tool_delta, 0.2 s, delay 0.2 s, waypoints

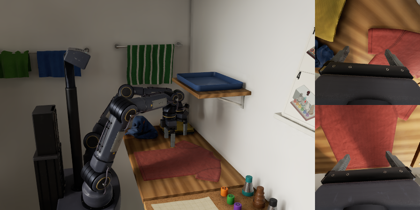R 56 588 1410, 0 100 0, 23 0 -97, 110. L 120 650 1703, 0 100 -5, 65 -4 -76, 110. Base. Camera 729, 0 27 96, 100 1 0

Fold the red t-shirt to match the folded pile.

R500500499500500500500 L505512504505503499500 B500500500
